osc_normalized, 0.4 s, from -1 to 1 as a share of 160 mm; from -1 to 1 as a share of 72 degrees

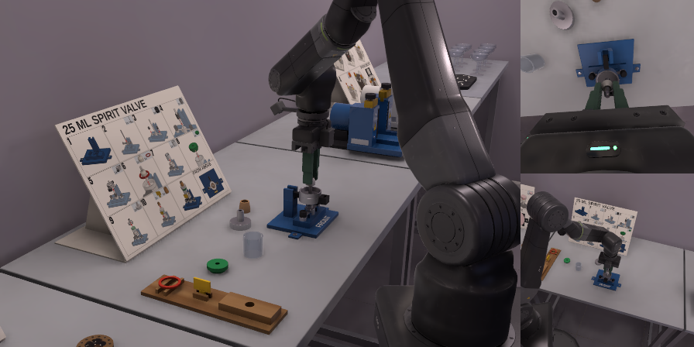R 268 -450 113, 1 0 -100, -44 -90 -1, 20. Base. Camera 350 811 578, 2 -94 -34, -100 -2 0

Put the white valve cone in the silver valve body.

[-0.001, 0.000, -0.105, 0.000, 0.000, 0.000, 1.00, 0.000, 0.000, 0.000]
